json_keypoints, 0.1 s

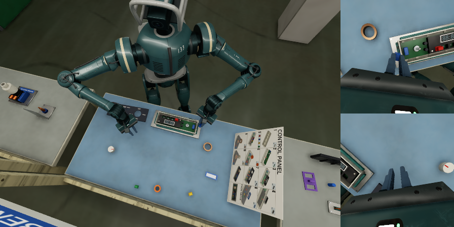R 366 -295 927, 31 15 -94, 44 -90 0, 18. L 416 127 926, 20 -26 -95, -82 -58 -1, 11. Base. Camera 698 -118 1873, -39 7 -92, 23 97 -2
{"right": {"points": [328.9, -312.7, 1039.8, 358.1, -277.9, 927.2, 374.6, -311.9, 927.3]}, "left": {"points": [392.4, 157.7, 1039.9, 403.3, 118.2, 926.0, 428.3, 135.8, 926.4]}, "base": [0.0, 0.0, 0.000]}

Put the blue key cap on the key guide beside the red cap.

{"right": {"points": [329.0, -312.6, 1039.9, 358.2, -277.9, 927.2, 374.6, -311.8, 927.3]}, "left": {"points": [384.4, 140.5, 1039.7, 390.6, 100.7, 925.9, 414.3, 112.1, 926.2]}}
